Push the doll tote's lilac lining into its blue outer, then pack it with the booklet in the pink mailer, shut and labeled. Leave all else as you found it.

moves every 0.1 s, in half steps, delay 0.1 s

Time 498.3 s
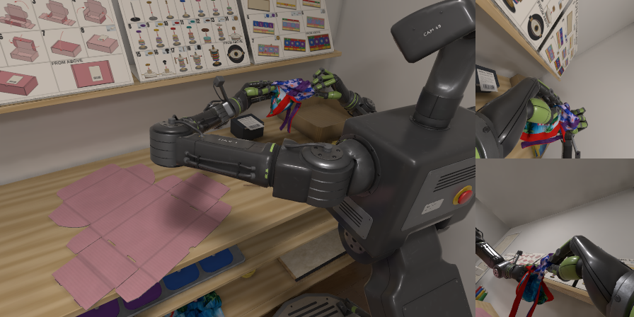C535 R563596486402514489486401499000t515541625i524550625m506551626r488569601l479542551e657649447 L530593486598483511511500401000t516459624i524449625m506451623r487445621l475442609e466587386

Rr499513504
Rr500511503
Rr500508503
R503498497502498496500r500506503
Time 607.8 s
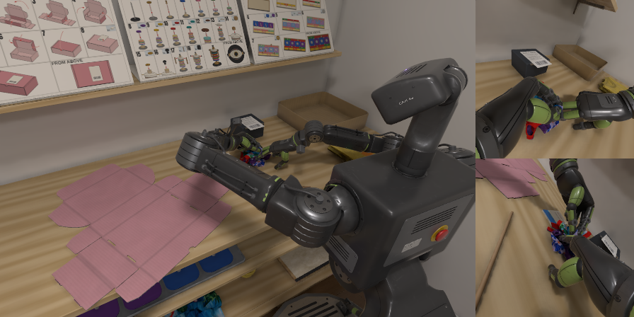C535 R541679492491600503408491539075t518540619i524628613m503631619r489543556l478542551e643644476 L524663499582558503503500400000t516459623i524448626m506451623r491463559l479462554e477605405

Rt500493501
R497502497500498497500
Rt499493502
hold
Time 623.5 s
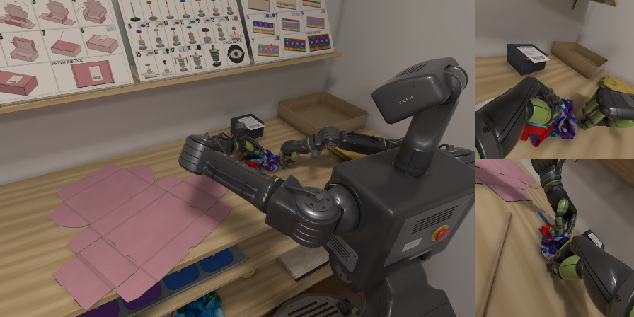C535 R550676490479597511413476543000t515552620i524544624m505537619r490542556l478542551e657647473 L527667499582557502502500400000t516459623i524448626m506451623r491463559l479462554e478608407

R528498487500498500500t500490504i500506502m501513506r500499504l501499503 L508500494
R525498487i501506502r500498506l501498505 L509498495
R525500487500498500500t499490503r500498507l501498506 L507498496
R522500489500498500500t500504497i499495498m499505503r500500499l500500501 L506498495
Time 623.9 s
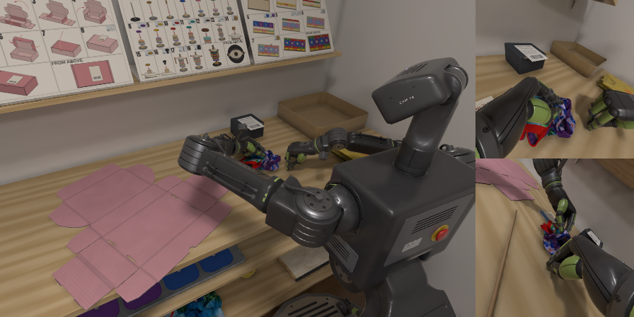C535 R557676487478597510412476541000t515551621i524549625m505540620r490541561l479540555e665646471 L529668498582557502502500400000t516459623i524448626m506451623r491463559l479462554e478608406

R515498493500498500500t499501498i499496499m499506503l500500498 L505500496
R506498495t498496500i500499500m499508505r500500497
Rt498493502i501502501m499509506r500501497l500501498
R502498499t498493502r500501499
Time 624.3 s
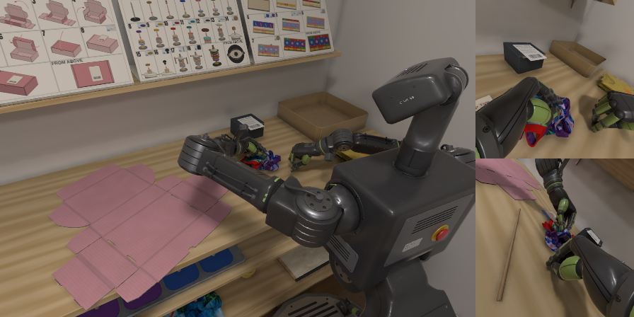C535 R559676486478597510412476540000t515552620i525548625m505540619r490541559l479540554e667646470 L530668498582557502502500400000t516459623i524448626m506451623r491463559l479462554e477608406

R502498499r500501500l500501500
Rt497493501i501501500m498510506r500500502l501499501
R499496498t497490502i502504501m498512506l501500501
R497494500t496482503i503511503m497519508r500499504l501498503
R493492501t496474503i503519503m497525507r500499505l501498503
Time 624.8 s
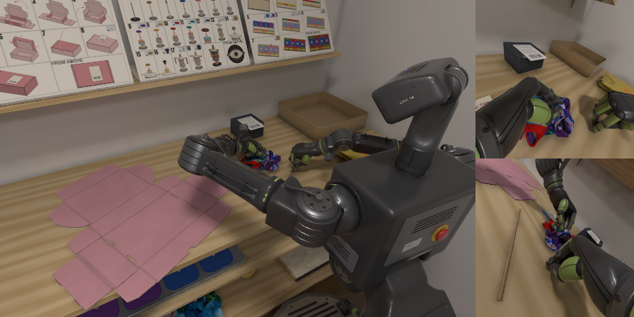C535 R559676486478597510412476540000t515550619i526548625m505539619r490542560l479541554e667646470 L530668498582557502502500400000t516459623i524448626m506451623r491463559l479462554e478608406

R488488502t495472503i502521502m497528507r499500504l501498503
R485484504t498484501i500513501m499517502r500500502l500500502
R485482504i499507499m501508501r500500502l500500502
R485484504t502499501i498502498m501503500
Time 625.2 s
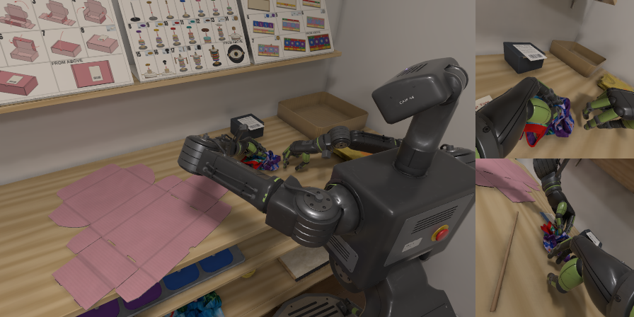C535 R556673487478597510412476540031t512523622i528570628m502569626r490541564l479539558e663645472 L530668498582557502502500400000t516459623i524448626m506451623r491463559l479462554e478608406

R484486506m502501499l500500501
R482488507i498500499m502500499r500499501
R481492505t501501501m502500500
R481496505t501501501
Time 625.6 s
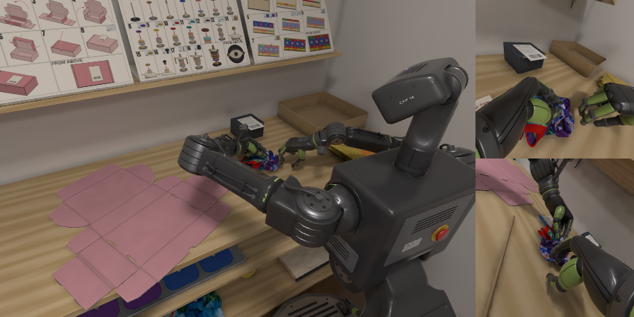C535 R553671489478597510412476540032t513523623i525570626m504570626r490540566l479539559e660644473 L530668498582557502502500400000t516459623i524448626m506451623r491463559l479462554e478608406

R481496505m501500500
R485496504i499500499
R491498502t501500501i499499499
R496498501
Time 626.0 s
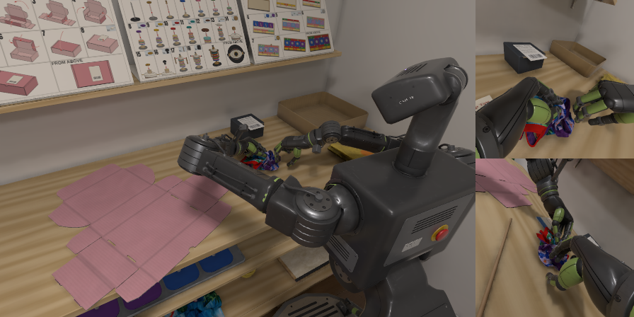C535 R549671490479597510412476540030t514524624i524569626m506570626r490540566l479539559e656644474 L530668498582557502502500400000t516459623i524448626m506451623r491463559l479462554e477608406

Rm501500500
hold
hold
R499502498
R499508498e498498501
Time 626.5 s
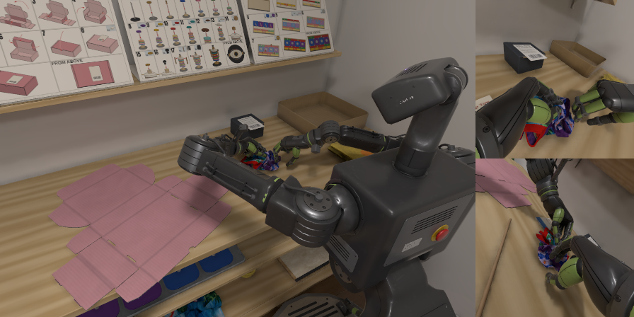C535 R548671490478597510412476540030t515524625i524569625m507570626r490540566l479539559e655644474 L530668498582557502502500400000t516459623i524448626m506451623r491463559l479462554e477608406

R497514500
R496518501
R493520501
R493520501
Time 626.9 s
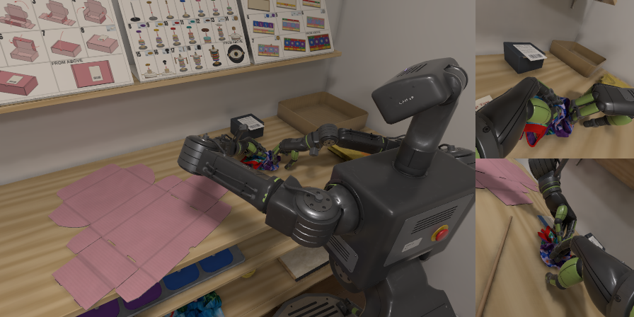C535 R547675491478597510412476540030t515524625i524569625m507570626r490540566l479539559e654646474 L530668498582557502502500400000t516459623i524448626m506451623r491463559l479462554e477608406

R496514498
R499510498
Rt501500500 L502498499
hold
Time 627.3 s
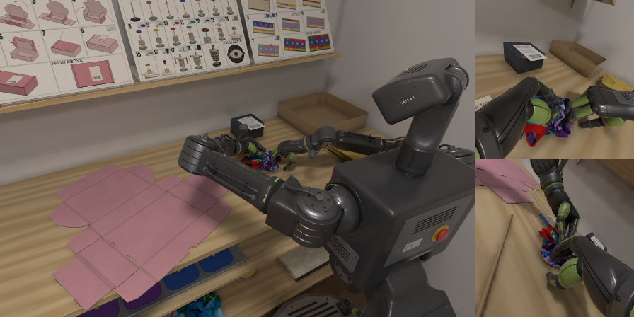C535 R546676491478597510412476540030t514524624i524569625m507570626r490540566l479539559e654647473 L530668498582557502502500400000t516459623i524448626m506451623r491463559l479462554e477608406

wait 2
Rt501505500i500495500m500494500
hold
Ri500494500m500494500
R499508498t500504500i500494500m500494500
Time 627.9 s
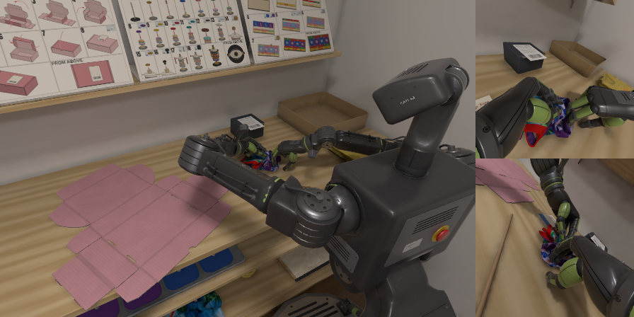C535 R546677491479597510412476540023t515527624i524565626m507565626r490540566l479539559e654647473 L530668498582557502502500400000t516459623i524448626m506451623r491463559l479462554e478608407

Ri500494500m500494500
Rt500504500i500494499m500494499
Rt500503500i500494499m500494499
Rt500504500i500495500m500494500
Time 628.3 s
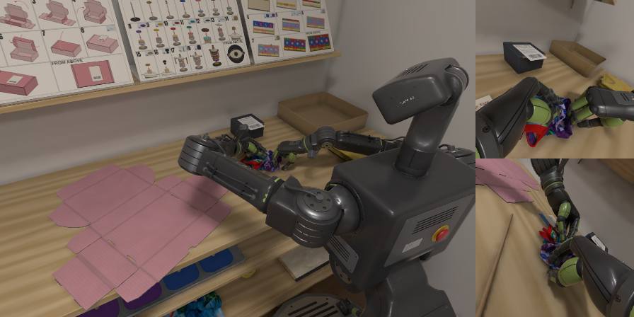C535 R546677491478597510412476540012t515531624i524558625m507558626r490540566l479539559e654647473 L530668498582557502502500400000t516459623i524448626m506451623r491463559l479462554e478608406

Rt500504500i500496500m500495500
Rt500504500i500496500m500495500
Rt500503501i500495500m500494500
Rt500503501
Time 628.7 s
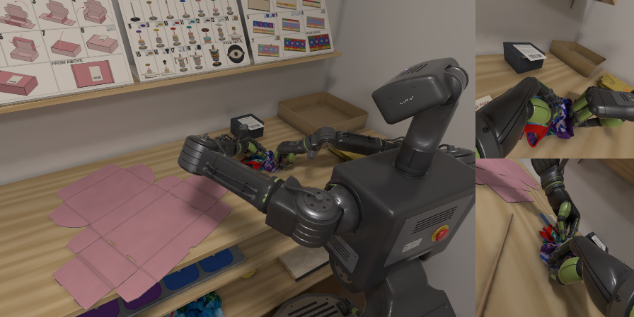C535 R546677491478597510412476540000t515537624i524552625m507550625r490540566l479539559e654647473 L530668498582557502502500400000t516459623i524448626m506451623r491463559l479462554e478608406

Rt500504501i499495499
Rt500506500
Rt500508499
Ri500499500
